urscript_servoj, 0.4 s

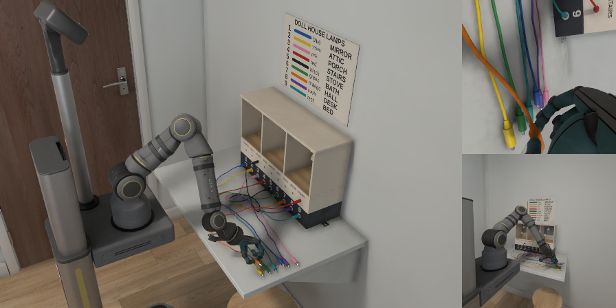R joints 2 47 -50 127 -41 -47 2, 373 -324 43, 6 -57 -82, 99 12 -1, 1, tips 14 29 90, 18 48 92, 6 37 55. Torso joints 558. Base. Camera -234 -1272 1189, 40 74 -54, 88 -47 0
servoj([0.0353, 0.8253, -0.8700, 2.2127, -0.7115, -0.8178, 0.0407])
rq_move(252)
set_thumb([0.014, 0.029, 0.090])
set_index([0.018, 0.048, 0.092])
set_middle([0.006, 0.037, 0.055])
set_torso([0.558])
set_base([0.000, 0.000, 0.0000])

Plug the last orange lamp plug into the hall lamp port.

servoj([-0.1226, 0.6211, -0.8864, 2.1830, -1.0498, -0.6970, 0.1567])
rq_move(255)
set_thumb([0.016, 0.035, 0.087])
set_index([0.017, 0.040, 0.088])
set_middle([0.006, 0.038, 0.052])
